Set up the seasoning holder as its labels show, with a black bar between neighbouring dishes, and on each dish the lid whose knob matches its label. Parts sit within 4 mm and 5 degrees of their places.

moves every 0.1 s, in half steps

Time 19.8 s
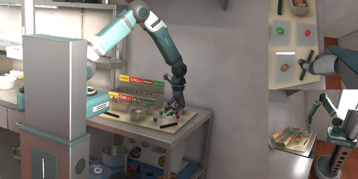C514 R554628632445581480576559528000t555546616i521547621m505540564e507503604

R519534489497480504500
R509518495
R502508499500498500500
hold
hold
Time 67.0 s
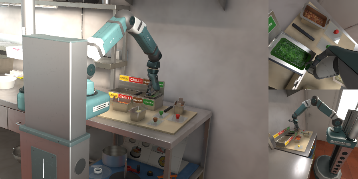C514 R527620699448580531559559445000t535553616i521544618m505540564e491513634

R500508500
R500504500
hold
hold
Rt492497503i500498499
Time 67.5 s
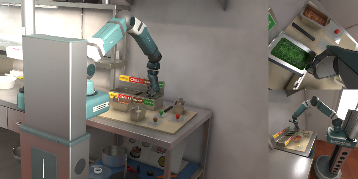C514 R527621699448580531559559445000t535553616i521544618m505540564e491514635

Rt511481506i499497499
Rt512473507i499496498
Rt513469505i499496497
R500502500t515493497i500499498
Rt514511492i501501501
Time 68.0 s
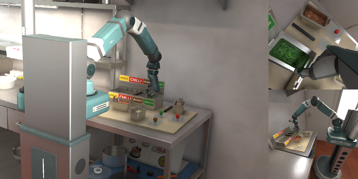C514 R527621699449580531559559445000t550525623i520540616m505540564e491513635

Rt513519490i500503502
Rt509515491i501503502
Rt505508495
Rt499504499
hold
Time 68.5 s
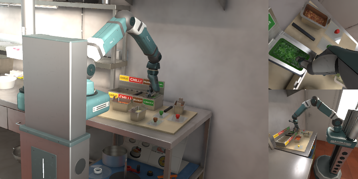C514 R527621699449580531559559445000t564545612i521544618m505540564e491513635

Rt498501501i499499500
hold
R499498498t499500501
R499496498t497500502
R499492498t495500503
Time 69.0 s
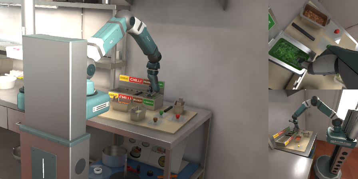C514 R527621699449580531559559445000t561545614i520543618m505540564e491513635

R499486498t495500502i501500500
R501478497
R504474495500498500500t498500501
R521476488502496499500
R539484480504494498500
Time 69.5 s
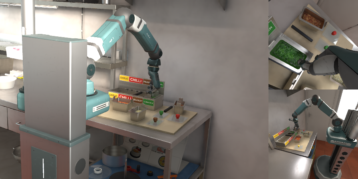C514 R528616698448580531560560446000t556545616i521543618m505540564e491510632

R563492470504490500500
R582498462504486500500
R594506455505482497500
R599510452507482496500
R598510455507482496500
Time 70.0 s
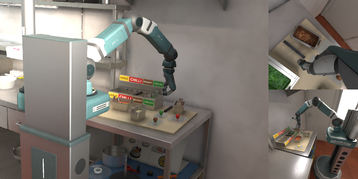C514 R550616687446579528567561458000t556545617i521543618m505540564e502514627

R593512458504482495500
R575512466504486495500
R556512474503490496500
R532510484501494497500
R514508492502496499500
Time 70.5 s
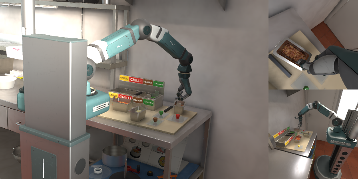C514 R568619679445580524573560468000t556545617i521543618m505540564e511522623

R504504498
hold
R500500500500500500500
hold
R500502500
R500510500
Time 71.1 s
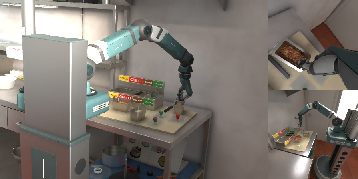C514 R569619678445580524574560469000t556545617i521543618m505540564e511522623

R500518500
R500526500
R500530500
R500524500
R498518501
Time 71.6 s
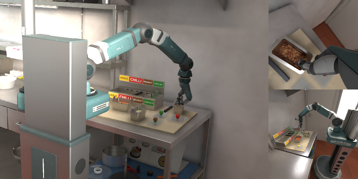C514 R569626678445580523574560469000t556545617i521543618m505540564e512526624

hold
R500502500
hold
hold
Rt487507500
Rt479509501
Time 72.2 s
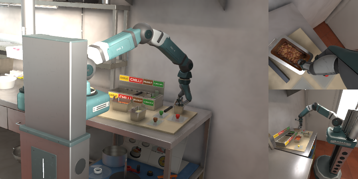C514 R569627678445580524574560469000t555545617i521543618m505540564e513526624

Rt479509500
Rt482507499
Rt480506499i499501500
Rt479504499
Rt479502500
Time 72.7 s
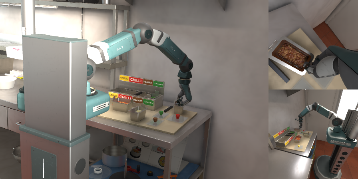C514 R569627678445580524574560469000t537552617i520543618m505540564e512526624

Rt479501500
Rt479502499i501502500
Rt480503499i501502501
hold
hold
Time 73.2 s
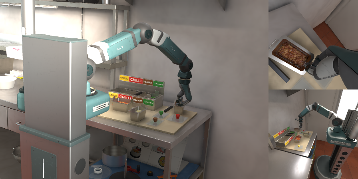C514 R569627678445580524574560469000t534552617i520545618m505540564e513526624

R501498502
R498492501
R491480500
R484468500502502499500
R469454501500504500500
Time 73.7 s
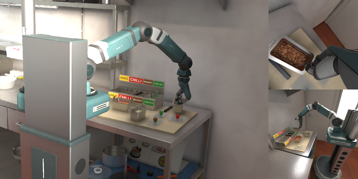C514 R567623678445580524573560469000t534552617i520545618m505540564e511523624

R454442500498506501500
R438430500498508501500
R427424499498508501500
R422422500498508501500
R421426502496508502500
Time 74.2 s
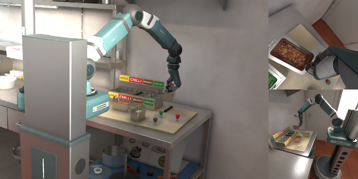C514 R553607678446580526571561463000t534552617i520545618m505540564e498505620

R419434506497508504500
R416446510496508502500
R420464524496508502500
R424486540496508502500
R432510558495508503500
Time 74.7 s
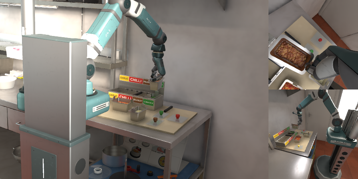C514 R531594682446579529566561456000t534552617i520545618m505540564e485494618

R439524572495508503500
R448536579496508500500
R453542576497508499500
R461538562497508499500
R472530548497506499500
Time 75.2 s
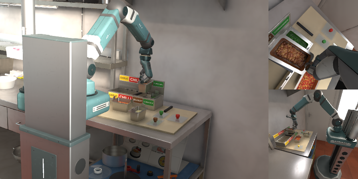C514 R514603703448580529562559448000t534552617i520545618m505540564e482503631

R482520530500504500500
R490512515
R497504504502502499500
hold
hold
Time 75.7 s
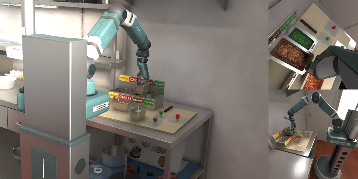C514 R512607707448580529560559446000t534552617i520545618m505540564e481506635

hold
R500502500
R503506501502502499500
R503512501
R502516499500502500500
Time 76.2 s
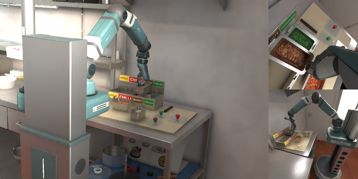C514 R512609707449580530560559446000t534552617i520545618m505540564e482507635

R499520498
R500524500
R500528500
R500530500
R501530497
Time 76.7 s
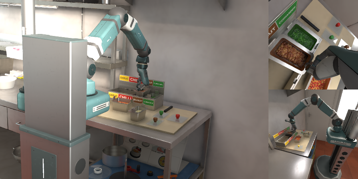C514 R512616707449581530560558445000t534552617i520545618m505540564e483510637

R501528497
R500522500
R500516500
R500512500
R500510500
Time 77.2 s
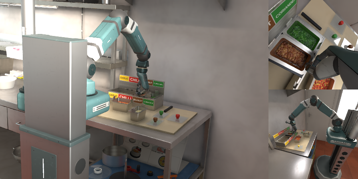C514 R512621707449581530560558445000t534551617i520545618m505540564e484513639

hold
hold
Rt494498502i500498499
Rt511484504i500497499
Rt512477506i500496499
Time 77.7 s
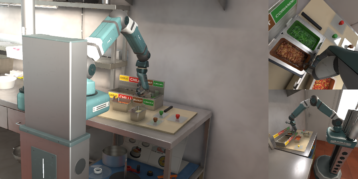C514 R512622707449581530560558445000t539544620i520543618m505540564e484513639

Rt514474504
R500500500t514494498i500498499
Rt514510492i500500499
Rt512517491i500501499
Rt510513492i500503500
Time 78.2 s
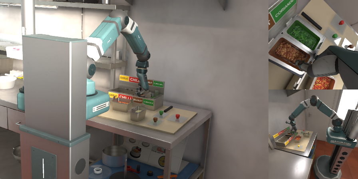C514 R512622707449581530560559445000t560540615i520542617m505540564e484513639

Rt505507495i500504501
Ri499505502
Ri499504502
Ri500501502
Rt497500502i501497500
R499500498t494500504
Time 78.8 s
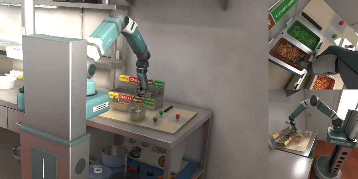C514 R512622707449581530560559445000t564545611i520546619m505540564e484513639

R499498498t494501504
R499492498i500498498
R498486496i500499499
R500480496500498500500
R503474496500496500500t499500500
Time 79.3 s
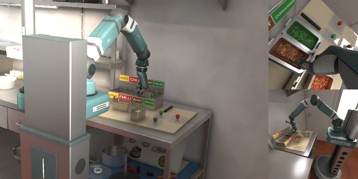C514 R512620707449581530560559445000t558546615i521543617m505540564e483511638

R511474496503490501500t498500501
R525476495503482501500
R539482492504470503500
R552488490505458502500
R562492489507450501500
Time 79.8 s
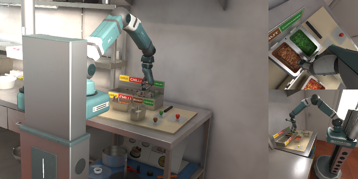C514 R518614705443579523568560458000t556546616i521543618m505540564e487511635

R566494487507448501500
R567496488505444502500
R568498490506442499500
R568500490506442499500
R568500490506442499500
